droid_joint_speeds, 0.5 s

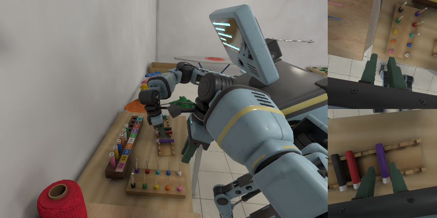R joints 132 18 -104 86 -63 91 55, 480 -78 63, -34 -6 -94, -16 99 0, 27. L joints 151 61 -87 132 -74 97 -108, 395 252 225, 26 1 -97, 1 -100 -1, 21. Torso joints 345. Base. Camera 441 647 567, 5 -89 -45, -100 -8 4

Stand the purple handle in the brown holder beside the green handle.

[-0.11, -0.01, -0.05, -0.01, -0.10, -0.10, -0.02, 0.75, 0.00, 0.00, 0.00, 0.00, 0.00, 0.00, 0.00, 0.81, 0.000, 0.000, 0.000, 0.000]
